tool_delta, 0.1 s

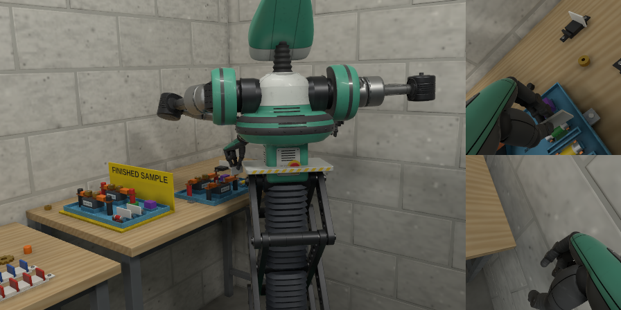R 443 311 1941, 0 100 0, -5 0 100, 24, tips 15 20 124, 15 74 126, 7 44 74, -10 40 66, -22 39 59. L 4 424 1810, -1 100 1, 73 1 -69, 0, tips 15 -39 124, 24 -53 126, 7 -54 125, -10 -42 56, -22 -42 51. Base. Camera 502, -1 20 98, 100 3 0

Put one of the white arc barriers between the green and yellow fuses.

R500500500t500500500i500500500m500500500r500500500l501500499 L491515509500500490500t502485494i498509497m499507497r500500500l500500500 B500500500
